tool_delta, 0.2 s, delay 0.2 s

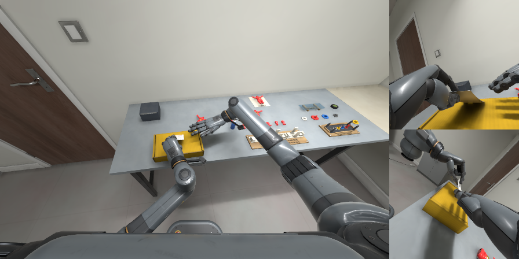R 72 580 443, -24 97 -5, -96 -25 -14, 28, tips 58 103 74, 33 143 97, 6 153 102, -22 144 97. L -99 525 370, -12 64 75, 55 68 -49, 0, tips 17 -40 122, 24 -52 124, 6 -44 67, -13 -42 60. Base. Head 0 50. Camera 645, 0 77 64, 100 0 0

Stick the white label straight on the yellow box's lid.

R500500500500500500501t500500500i500500500m500500500r500500500 L497507501500500500500t501499500i500501500m500500500r500500500 B500500500
